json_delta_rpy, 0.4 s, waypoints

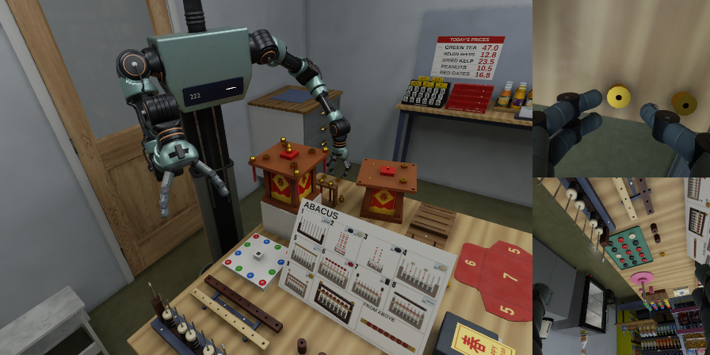R 541 -238 398, 56 0 -83, 0 100 0, 126, tips 0 -75 146, 12 74 147, -12 74 147. L 218 521 47, 0 0 -100, -87 -50 0, 34, tips 0 26 145, 12 -25 146, -12 -25 146. Base. Camera 1142 -350 795, -76 39 -52, 50 86 -8

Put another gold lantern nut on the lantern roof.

{"right": {"index": {"index_x": 0.0, "index_y": -0.1, "index_z": 0.0}, "middle": {"middle_x": 0.0, "middle_y": -0.1, "middle_z": 0.0}}, "left": {"position": {"x": 1.3, "y": -1.0, "z": -17.6}, "rotation": {"roll": -0.1, "pitch": 0.2, "yaw": 0.0}, "grip": 0.26, "thumb": {"thumb_x": 0.0, "thumb_y": -1.9, "thumb_z": 0.0}, "index": {"index_x": 0.0, "index_y": 1.5, "index_z": 0.0}, "middle": {"middle_x": 0.0, "middle_y": 2.1, "middle_z": 0.0}}, "base": {"forward": 0.0, "left": -0.1, "turn_left": 0.0}}
